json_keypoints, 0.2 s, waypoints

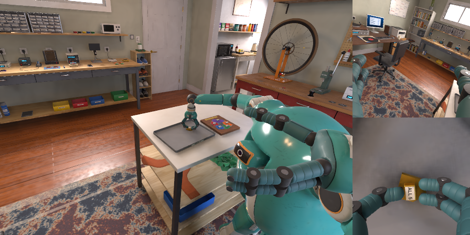R 287 -644 11, -1 0 -100, -98 22 1, 19, tips 0 -18 129, 12 18 130, -12 18 130. L 308 290 539, 90 -43 -7, -40 -88 24, 126, tips 0 75 145, 12 -74 147, -12 -74 147. Base. Camera 425 523 693, -3 -89 -45, -100 1 5
{"right": {"points": [287.6, -643.4, 131.4, 305.6, -648.3, 11.3, 267.7, -639.7, 11.6], "thumb": [0.0, -18.1, 129.0], "index": [11.5, 17.9, 130.3], "middle": [-11.5, 17.7, 130.4]}, "left": {"points": [199.6, 341.7, 547.9, 278.4, 225.7, 557.3, 337.0, 354.8, 521.6], "thumb": [0.0, 75.1, 145.4], "index": [11.5, -74.1, 146.5], "middle": [-11.5, -74.1, 146.5]}, "base": [0.0, 0.0, 0.000]}

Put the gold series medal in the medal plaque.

{"right": {"points": [287.6, -643.4, 131.5, 302.5, -647.6, 11.4, 270.8, -640.3, 11.6], "thumb": [0.0, -16.1, 129.0], "index": [11.5, 13.0, 130.3], "middle": [-11.5, 12.8, 130.4]}}
